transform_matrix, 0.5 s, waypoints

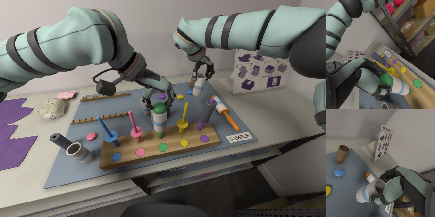R 628 -142 1032, 0 0 -100, 30 -95 0, 39, tips 12 14 105, 18 66 106, 3 66 106. L 411 28 1070, 0 0 -100, -24 97 0, 35, tips 13 -16 105, 18 -63 105, 3 -63 105. Base. Head 3 36. Camera 185 5 1303, 68 4 -74, 4 -100 -1
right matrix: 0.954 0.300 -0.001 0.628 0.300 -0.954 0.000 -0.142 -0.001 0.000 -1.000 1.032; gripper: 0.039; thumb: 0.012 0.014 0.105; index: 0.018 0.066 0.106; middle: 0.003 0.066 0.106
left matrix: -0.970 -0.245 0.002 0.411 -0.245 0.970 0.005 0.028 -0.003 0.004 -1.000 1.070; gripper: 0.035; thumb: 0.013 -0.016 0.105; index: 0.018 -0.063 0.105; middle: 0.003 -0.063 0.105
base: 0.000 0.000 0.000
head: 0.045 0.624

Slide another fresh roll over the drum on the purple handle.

right matrix: 0.923 0.385 -0.003 0.609 0.385 -0.923 0.002 -0.142 -0.002 -0.003 -1.000 1.149; gripper: 0.025; thumb: 0.013 0.017 0.104; index: 0.018 0.064 0.105; middle: 0.003 0.065 0.106
left matrix: -0.939 -0.344 0.000 0.444 -0.344 0.939 0.003 0.064 -0.001 0.002 -1.000 1.100; gripper: 0.049; thumb: 0.013 -0.009 0.104; index: 0.017 -0.070 0.105; middle: 0.003 -0.070 0.105
head: 0.045 0.622
